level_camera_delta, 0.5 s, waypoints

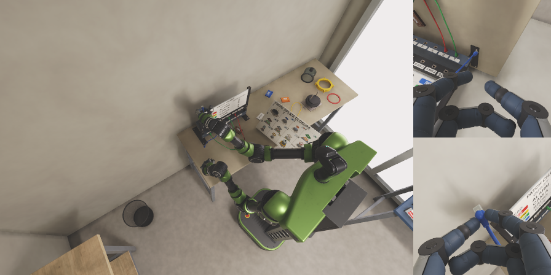R -76 1144 756, -19 54 82, 92 39 -5, 0, tips 0 -11 146, 12 12 147, -12 -22 98. L -69 1454 535, -15 72 68, -79 32 -52, 0, tips 0 12 145, 12 -21 147, -12 22 97. Base. Camera 2552, -4 89 45, 100 5 0

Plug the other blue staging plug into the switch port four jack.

R500500500500500500500t500510496i500484493m500500499 L499500501t500500500i500500500m500500500 B500500500
